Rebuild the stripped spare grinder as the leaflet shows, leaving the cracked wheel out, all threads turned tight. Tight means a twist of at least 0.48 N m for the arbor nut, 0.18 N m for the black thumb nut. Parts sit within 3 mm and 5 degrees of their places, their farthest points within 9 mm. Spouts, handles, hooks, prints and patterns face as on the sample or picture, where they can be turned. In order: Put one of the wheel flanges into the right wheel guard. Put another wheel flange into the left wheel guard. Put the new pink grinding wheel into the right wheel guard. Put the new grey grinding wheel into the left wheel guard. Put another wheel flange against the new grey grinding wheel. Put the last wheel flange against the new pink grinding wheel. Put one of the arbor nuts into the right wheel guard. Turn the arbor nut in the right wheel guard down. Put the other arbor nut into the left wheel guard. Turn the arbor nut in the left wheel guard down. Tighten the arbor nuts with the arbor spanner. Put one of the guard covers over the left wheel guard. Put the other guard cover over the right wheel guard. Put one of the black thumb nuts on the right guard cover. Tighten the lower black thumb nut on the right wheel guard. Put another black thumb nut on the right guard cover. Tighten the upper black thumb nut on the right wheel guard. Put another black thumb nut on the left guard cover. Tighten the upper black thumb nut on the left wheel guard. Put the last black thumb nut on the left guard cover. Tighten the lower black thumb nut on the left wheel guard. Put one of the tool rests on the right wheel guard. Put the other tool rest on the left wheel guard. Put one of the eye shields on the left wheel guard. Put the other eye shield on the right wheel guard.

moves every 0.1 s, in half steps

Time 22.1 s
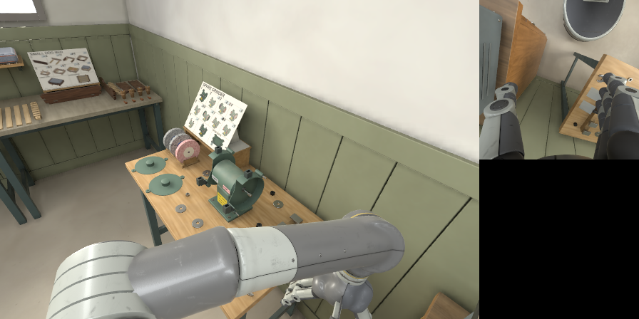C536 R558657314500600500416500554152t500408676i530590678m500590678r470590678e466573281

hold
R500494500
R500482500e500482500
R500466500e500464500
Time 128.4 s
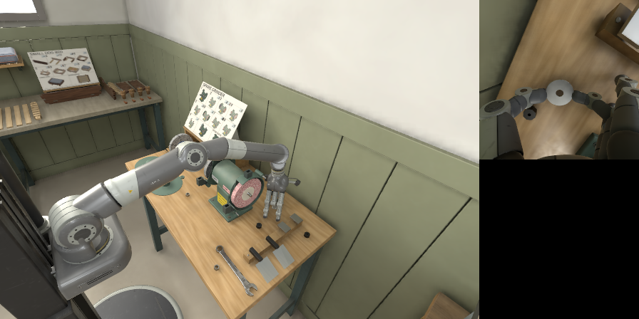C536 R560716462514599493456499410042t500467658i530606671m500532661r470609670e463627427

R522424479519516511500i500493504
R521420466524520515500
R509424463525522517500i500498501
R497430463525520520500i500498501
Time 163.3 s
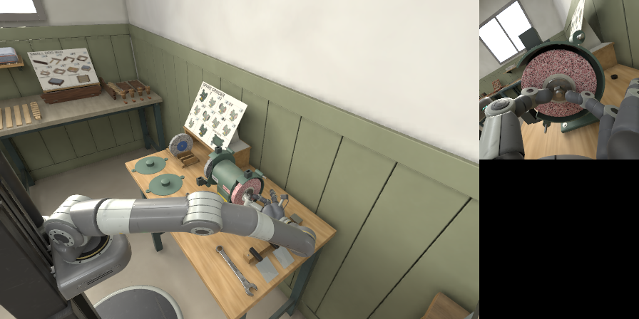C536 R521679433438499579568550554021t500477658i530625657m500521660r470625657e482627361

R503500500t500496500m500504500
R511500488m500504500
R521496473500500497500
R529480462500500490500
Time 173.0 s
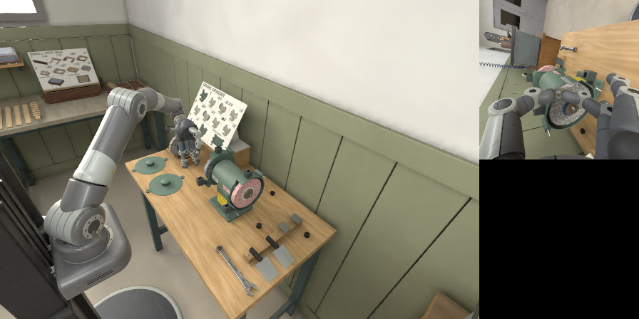C536 R462660480553540425461590521011t500481658i530595676m500515660r470596676e411588442

R546580557486480471500
R548582553487484469500
R549582549490486469500e501608554
R544566531494488474500
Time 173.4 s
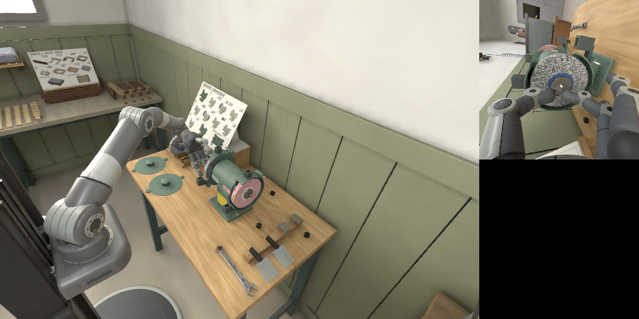C536 R472677491566520428481598509011t500481658i530595676m500515660r470596676e409611456

R537542499495490482500
R523518485498492489500
R510506490
hold
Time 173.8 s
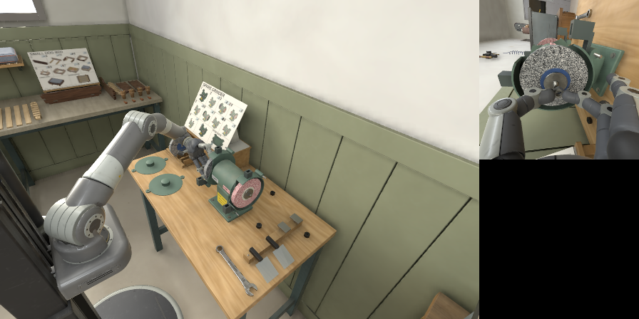C536 R476680489570514430488599507011t500481658i530595676m500515660r470596676e411616457

hold
hold
hold
R501498498
R502496497
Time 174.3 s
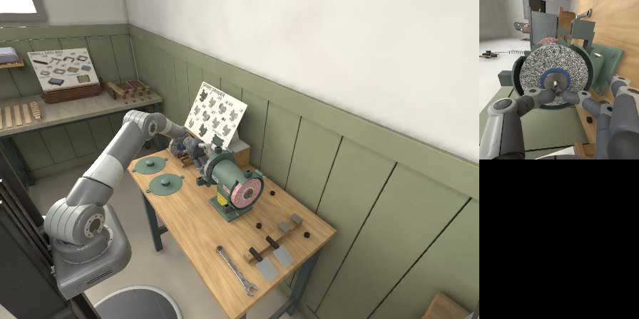C536 R477680489570514430487599507011t500481658i530595676m500515660r470596676e411615457

R505496493
R507498490
R506500492
R506500492
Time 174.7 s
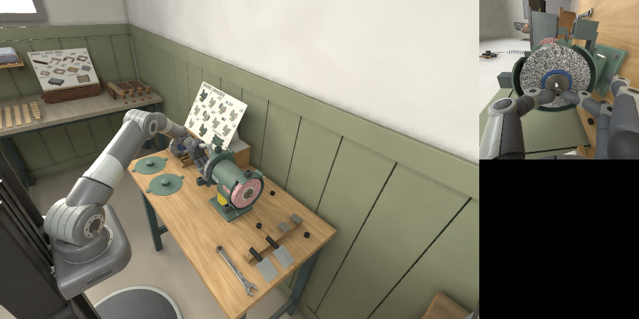C536 R478680488571514431487599507011t500481658i530595676m500515660r470596676e412614456

R506500492
R508500489
hold
hold
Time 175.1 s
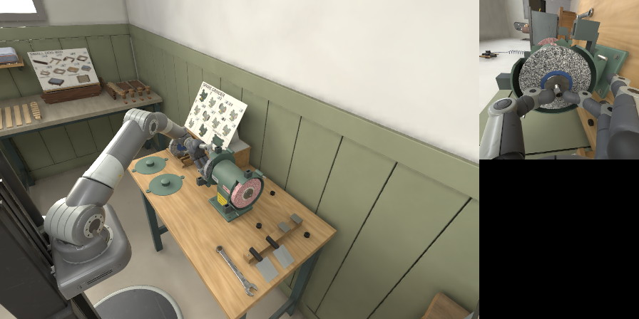C536 R478680487571514431487599507012t500481658i530595676m500516660r470596676e413613456

hold
hold
R504500498
R505500496
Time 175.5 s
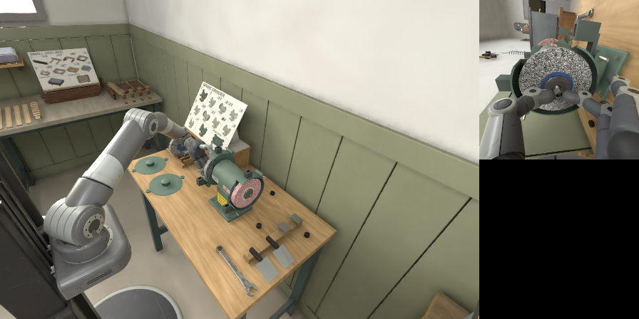C536 R478680486570514430487599508012t500481658i530595676m500516660r470596676e413613456

R508500496
R506502495
R505502496502502497500
R504502498506502492500
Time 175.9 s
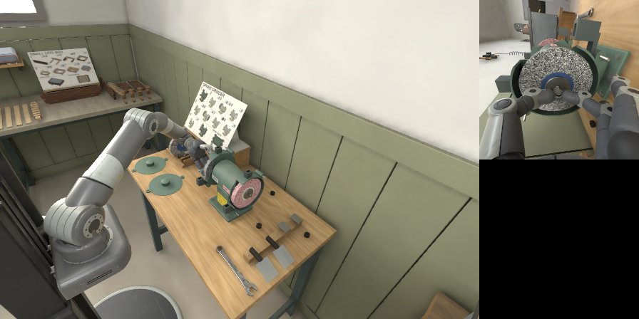C536 R479679486570514430489599509011t500481658i530595676m500516660r470596676e413612455

R504502498512504486500
R504502498521504481500
R504502498531506470500
R504502498538508463500e515502496
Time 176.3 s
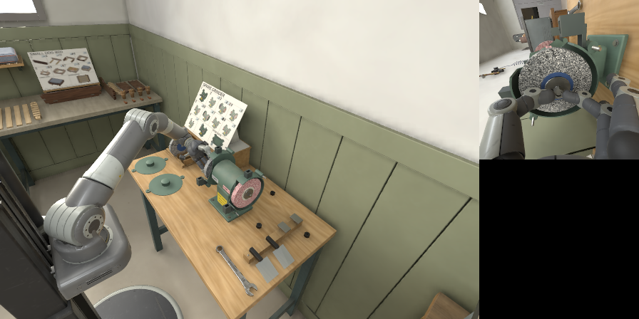C536 R479680486570514430508596527011t500481658i530595676m500516661r470596676e414613455

R504502498538508463500
R504502498532506469500
R504502498518504481500
Rt500505498i500499500m500489494r500499500
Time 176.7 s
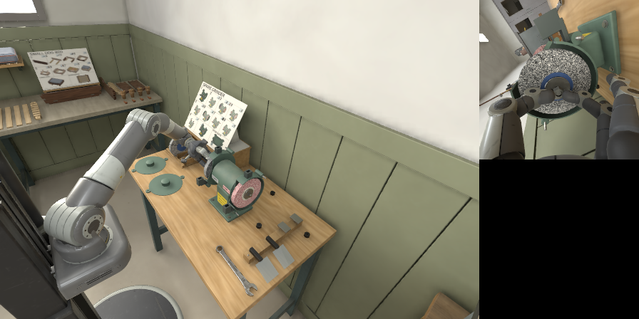C536 R479680486570514430527586544011t500481658i530595676m500516661r470596676e416613455

hold
hold
R501500498
hold
hold
hold
R500500500
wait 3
R501500498t500504499m500492496
R502500497t500501500m500498499
R505502496t500499500m500501500
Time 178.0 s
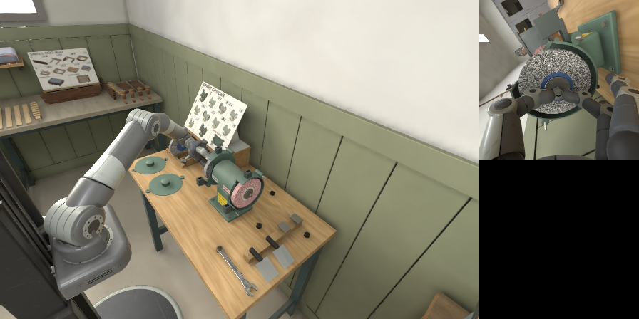C536 R479680486570514430527586544012t500481658i530594676m500516661r470594676e416613455

Rt500497500m500503500
Rt500496500m500504500
Rt500495500m500505500
Rt500496500i500502499m500504500r500502499
